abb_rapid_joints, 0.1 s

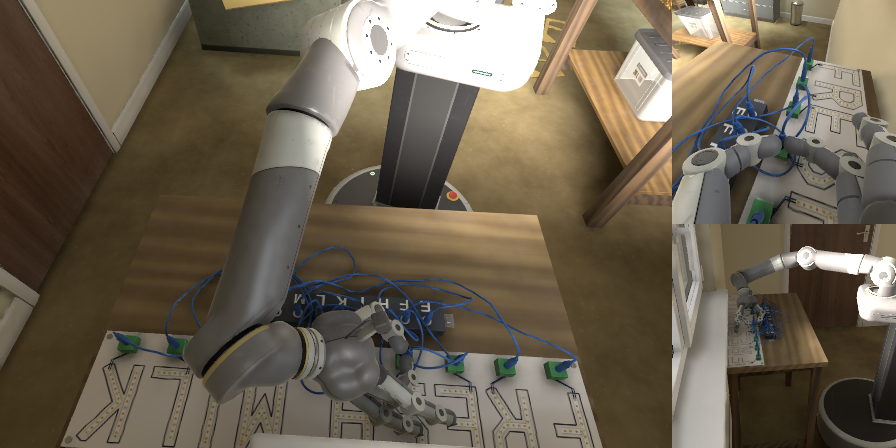R joints 17 84 33 38 -30 116 -75, 689 100 57, -43 68 -60, 85 53 0, 2, tips 0 -15 160, 30 94 176, 0 10 163, -30 94 177. Torso joints 767. Base. Camera 892 53 645, -54 -19 -82, -35 94 2
MoveAbsJ [17.0,83.7,33.0,37.9,-30.2,116.1,-75.0], vmax, fine, tool0;
g_MoveTo 2.0;
Set_thumb [0.0,-15.3,159.8];
Set_index [30.3,94.3,175.9];
Set_middle [0.0,10.0,162.5];
Set_ring [-30.3,94.1,176.7];
Set_torso [767.0];
Set_base [0.0,0.0,0.0];

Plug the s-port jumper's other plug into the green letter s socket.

MoveAbsJ [16.6,84.6,32.7,36.0,-30.9,117.5,-75.9], vmax, fine, tool0;
g_MoveTo 0.6;
Set_thumb [0.0,-1.6,151.3];
Set_index [30.3,94.4,175.8];
Set_middle [0.0,-12.1,148.0];
Set_ring [-30.3,93.1,176.8];
